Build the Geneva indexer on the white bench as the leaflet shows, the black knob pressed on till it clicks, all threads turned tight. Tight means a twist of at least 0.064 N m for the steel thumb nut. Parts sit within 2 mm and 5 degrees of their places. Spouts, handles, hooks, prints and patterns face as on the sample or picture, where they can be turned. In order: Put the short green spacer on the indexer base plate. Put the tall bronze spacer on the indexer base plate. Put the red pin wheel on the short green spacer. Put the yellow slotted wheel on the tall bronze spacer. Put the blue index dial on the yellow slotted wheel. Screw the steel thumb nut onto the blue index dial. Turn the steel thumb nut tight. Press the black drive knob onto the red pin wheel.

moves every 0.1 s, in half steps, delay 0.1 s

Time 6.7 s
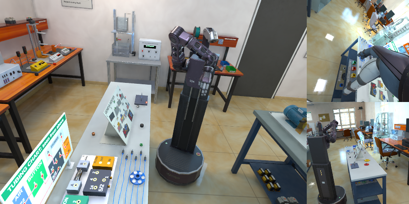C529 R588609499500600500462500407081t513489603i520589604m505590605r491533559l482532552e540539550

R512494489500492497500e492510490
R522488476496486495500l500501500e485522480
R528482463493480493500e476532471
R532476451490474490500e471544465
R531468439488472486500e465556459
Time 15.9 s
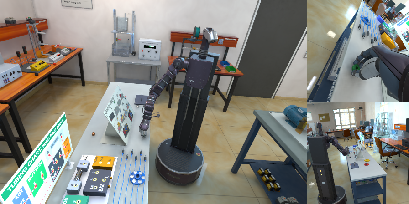C529 R502707502500600501472501404013t511530605i519556605m502555604r492534556l482533550e518663591

R501436523500502500500
R496432551
R494442579502504501500
R491462601502506501500
R491482611503508500500
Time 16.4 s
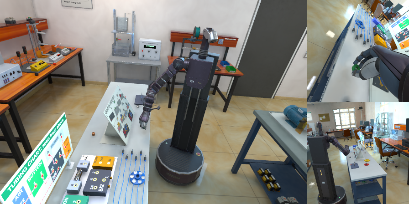C529 R501694511500600500470500405013t510530605i519556605m502555604r492534556l482533550e513660600

R488496616503508500500
R489500614503506500500
R489500614503506500500
R490500612503508500500e528456607
R489500614502508501500
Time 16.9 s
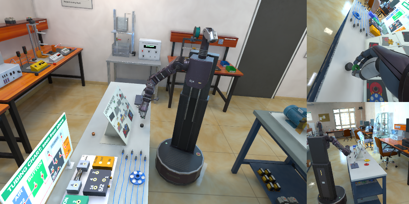C529 R498691539500600502464502407013t510530605i519556605m502555604r492534556l482533550e513651627

R489502614502508501500
R489502614503506500500
R490502612504508501500
R490500612504508501500e577468571
R490500612502508501500e596488558
